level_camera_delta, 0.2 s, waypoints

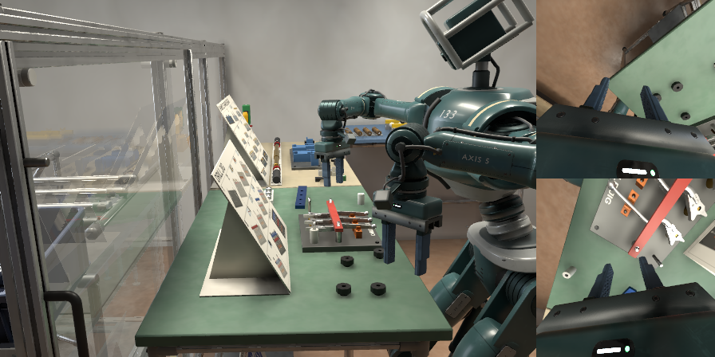R 181 373 1461, 2 100 -4, -73 -1 -69, 46. L 224 358 818, 0 100 0, -60 0 80, 56. Base. Camera 493, -1 24 97, 100 4 0

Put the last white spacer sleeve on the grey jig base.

R531504547501488500500 L500501500500500500500 B500500500
